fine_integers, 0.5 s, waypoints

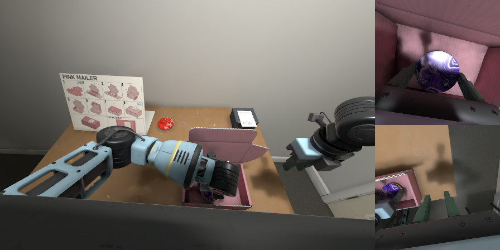R 339 -311 983, 0 0 -100, 5 -100 0, 30. L 310 -85 819, 16 -1 -99, 1 -100 1, 93. Base. Camera 157 5 1373, 64 4 -76, 6 -100 0
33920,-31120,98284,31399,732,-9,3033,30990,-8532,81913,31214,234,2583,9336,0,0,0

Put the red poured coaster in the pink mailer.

33966,-31124,98279,31398,732,-9,3033,30990,-8532,83313,31284,331,2671,11000,-29,-4,0
